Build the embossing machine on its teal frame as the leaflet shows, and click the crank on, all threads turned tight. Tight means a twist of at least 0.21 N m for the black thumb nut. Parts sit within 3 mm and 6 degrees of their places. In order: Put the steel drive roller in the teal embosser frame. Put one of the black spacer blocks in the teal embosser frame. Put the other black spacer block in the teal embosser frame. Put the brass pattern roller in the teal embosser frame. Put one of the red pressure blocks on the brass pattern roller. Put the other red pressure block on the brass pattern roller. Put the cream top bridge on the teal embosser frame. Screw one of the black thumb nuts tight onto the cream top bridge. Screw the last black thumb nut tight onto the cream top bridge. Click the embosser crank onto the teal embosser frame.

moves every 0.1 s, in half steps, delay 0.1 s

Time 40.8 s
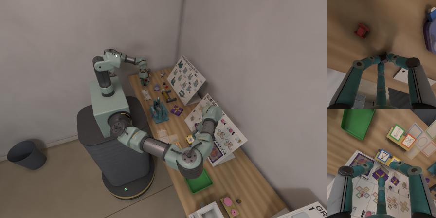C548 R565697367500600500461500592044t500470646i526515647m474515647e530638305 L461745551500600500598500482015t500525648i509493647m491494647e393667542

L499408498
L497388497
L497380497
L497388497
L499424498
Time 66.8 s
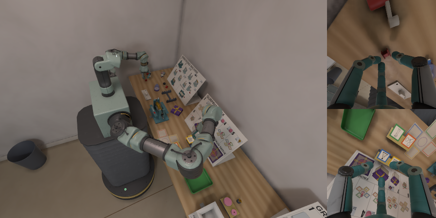C548 R565697367500600500461500592044t500470646i526515647m474515647e530638305 L461741570500600500597501523020t500535647i509495647m492495647e398669543

L499520498
hold
hold
hold
Lt500488500
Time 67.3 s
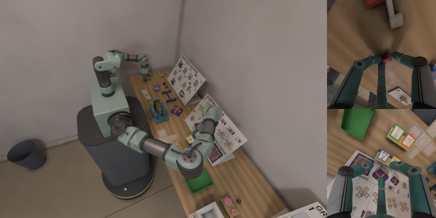C548 R565697367500600500461500592044t500470646i526515647m474515647e530638305 L462746570500600500597500523020t500535647i509495647m492495647e398670543

Lt500487500
hold
Lt500489498
Lt500486496i500503500m500502499
Lt500483494i500505499m500504498
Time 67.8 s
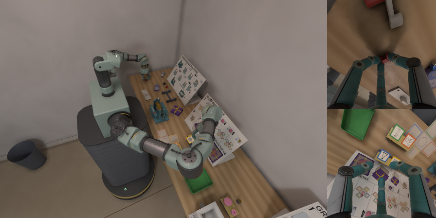C548 R565697367500600500461500592044t500470646i526515647m474515647e530638305 L462746570500600500597500523016t500526648i508493647m492493647e398670543

Lt500483492i500508498m500508497
Lt500483491i500511497m499511496
Lt500483490i500514496m500514496
hold
hold
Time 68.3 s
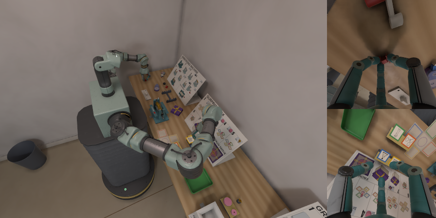C548 R565697367500600500461500592044t500470646i526515647m474515647e530638305 L462746570500600500597500523015t500524646i508493647m491493646e398670543

hold
L499472496
L499442496
L499404498
L498384499
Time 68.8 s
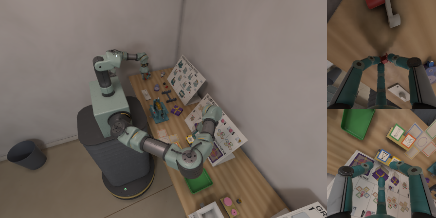C548 R565697367500600500461500592044t500470646i526515647m474515647e530638305 L462739570500600500597500523015t500525646i508493647m491493646e397668543

L499376498
L499384498
L499420496500500500500
L499458496
hold
